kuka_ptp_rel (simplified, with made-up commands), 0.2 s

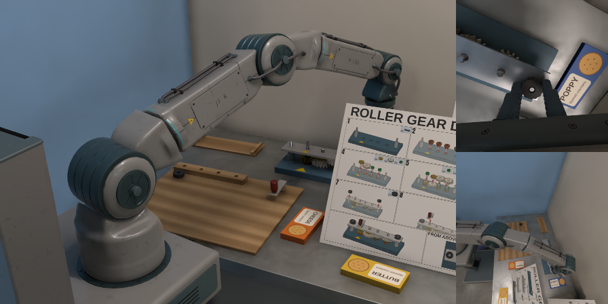R joints 10 68 -13 45 13 68 125, 741 -175 76, 0 0 -100, 59 -81 0, 28. Torso joints 597. Base. Camera -538 -693 765, 72 54 -44, 58 -81 -5

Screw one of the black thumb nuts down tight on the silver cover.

PTP_REL {A1 -0.69, A2 -0.01, A3 -1.85, A4 0.26, A5 1.86, A6 0.09, A7 9.94}
GRIP(17.1)
